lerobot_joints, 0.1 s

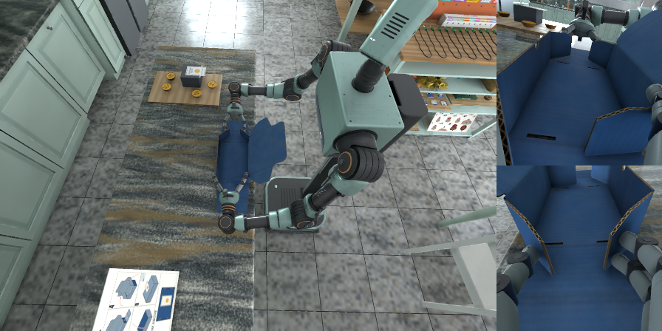R joints 12 20 70 91 -96 -8, 466 -173 919, -2 95 -31, 100 2 -1, 76, tips 0 -49 152, 12 47 151, -12 40 150. L joints 12 13 67 98 -94 -2, 472 108 946, 0 -100 -6, -99 -1 14, 126, tips 0 75 145, 12 -83 143, -12 -85 141. Torso joints 793. Base. Camera 411 538 1910, -2 -45 -89, -100 -2 3
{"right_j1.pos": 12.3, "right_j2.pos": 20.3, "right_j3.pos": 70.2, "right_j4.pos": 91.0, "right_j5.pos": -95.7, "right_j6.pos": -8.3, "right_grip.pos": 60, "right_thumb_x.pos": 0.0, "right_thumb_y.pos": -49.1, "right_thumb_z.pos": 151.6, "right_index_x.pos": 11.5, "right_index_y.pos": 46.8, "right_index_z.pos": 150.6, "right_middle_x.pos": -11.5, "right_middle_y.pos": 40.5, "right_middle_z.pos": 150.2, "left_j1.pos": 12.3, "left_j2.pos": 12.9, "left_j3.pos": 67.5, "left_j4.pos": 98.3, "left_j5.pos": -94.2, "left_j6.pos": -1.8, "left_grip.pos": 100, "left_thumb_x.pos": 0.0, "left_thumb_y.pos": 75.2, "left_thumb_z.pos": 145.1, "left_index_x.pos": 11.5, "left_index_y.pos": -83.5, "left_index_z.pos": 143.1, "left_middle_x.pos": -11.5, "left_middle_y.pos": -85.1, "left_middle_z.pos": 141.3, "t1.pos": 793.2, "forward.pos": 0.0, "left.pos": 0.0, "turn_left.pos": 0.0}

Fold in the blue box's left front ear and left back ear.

{"right_j1.pos": 12.3, "right_j2.pos": 20.0, "right_j3.pos": 70.5, "right_j4.pos": 90.7, "right_j5.pos": -95.6, "right_j6.pos": -8.0, "right_grip.pos": 61, "right_thumb_x.pos": 0.0, "right_thumb_y.pos": -49.4, "right_thumb_z.pos": 147.5, "right_index_x.pos": 11.5, "right_index_y.pos": 45.2, "right_index_z.pos": 147.6, "right_middle_x.pos": -11.5, "right_middle_y.pos": 44.6, "right_middle_z.pos": 147.3, "left_j1.pos": 11.9, "left_j2.pos": 12.8, "left_j3.pos": 66.7, "left_j4.pos": 98.0, "left_j5.pos": -93.9, "left_j6.pos": -5.2, "left_grip.pos": 100, "left_thumb_x.pos": 0.0, "left_thumb_y.pos": 73.0, "left_thumb_z.pos": 146.0, "left_index_x.pos": 11.5, "left_index_y.pos": -81.7, "left_index_z.pos": 144.1, "left_middle_x.pos": -11.5, "left_middle_y.pos": -85.5, "left_middle_z.pos": 141.0, "t1.pos": 792.5, "forward.pos": 0.0, "left.pos": -0.1, "turn_left.pos": 0.0}
